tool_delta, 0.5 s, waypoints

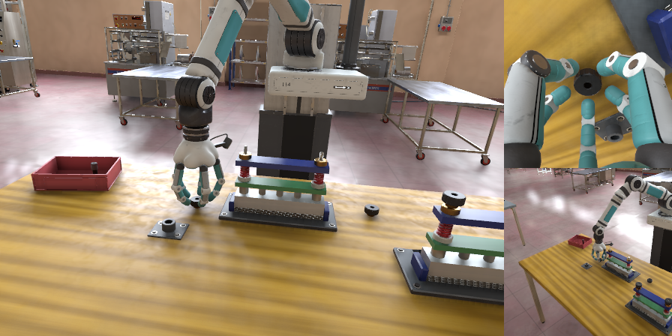R -118 381 766, 0 100 0, -13 0 -99, 44, tips 0 -30 146, 28 -9 147, 18 24 146, -17 24 146, -28 -10 146. Camera 411, 2 37 93, 100 -4 0

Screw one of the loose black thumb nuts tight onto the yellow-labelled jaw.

R500500507500500500494t500504500i496501500m497497500r501497500l503501500
